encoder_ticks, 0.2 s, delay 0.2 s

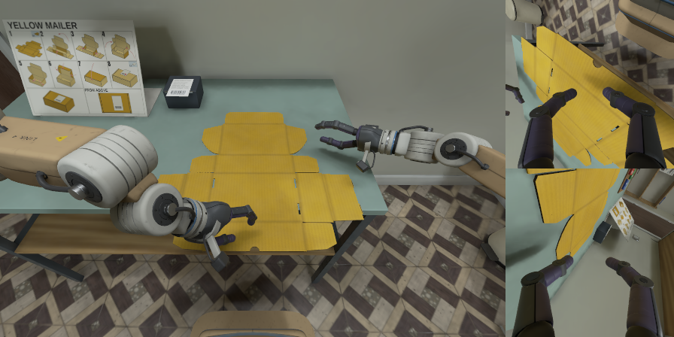R joints 56 42 -64 64 -25 30 25, 590 -201 86, 51 81 -28, -21 43 88, 50, tips 0 -34 146, 0 33 147. L joints 83 20 -92 130 -68 -33 130, 314 26 57, 27 -46 -85, -42 74 -53, 40, tips 0 28 146, 0 -28 147. Torso joints 452. Base. Head 0 50. Camera 103 -1 517, 64 0 -77, 0 -100 0
2686,2527,1324,2779,1760,2393,2338,50,0,-34,146,0,33,147,2992,2280,1005,3525,1278,1673,3532,40,0,28,146,0,-28,147,452,0,0,2048,2047,2617

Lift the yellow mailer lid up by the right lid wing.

2684,2519,1322,2774,1763,2391,2335,50,0,-34,146,0,33,147,2931,2294,986,3493,1322,1627,3447,40,0,29,146,0,-28,147,452,0,0,2048,2047,2617
